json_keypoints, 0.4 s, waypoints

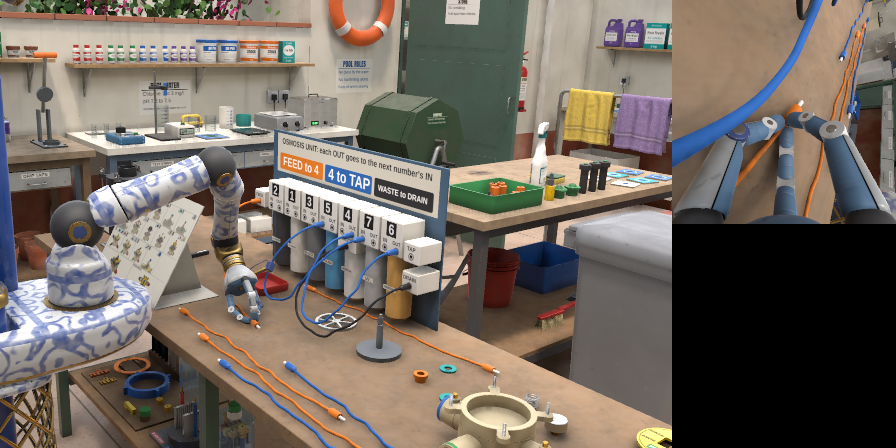R 465 -75 15, -14 -78 -61, -91 -14 38, 6, tips 0 -8 146, 11 6 147, -9 9 147. Base. Camera -475 -1553 741, 61 75 -26, 78 -62 4
{"arm": {"points": [481.2, 18.8, 88.2, 476.7, -73.0, 10.0, 452.9, -76.7, 20.0], "thumb": [0.0, -7.8, 145.8], "index": [11.2, 6.4, 147.4], "middle": [-8.7, 8.8, 147.0]}, "base": [0.0, 0.0, 0.000]}

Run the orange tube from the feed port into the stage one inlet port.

{"arm": {"points": [479.6, 16.4, 86.0, 472.6, -75.1, 8.1, 454.4, -78.2, 15.9], "thumb": [0.0, -1.7, 143.7], "index": [1.1, 0.3, 142.9], "middle": [-0.4, 0.1, 142.8]}, "base": [-0.1, -0.1, 0.000]}
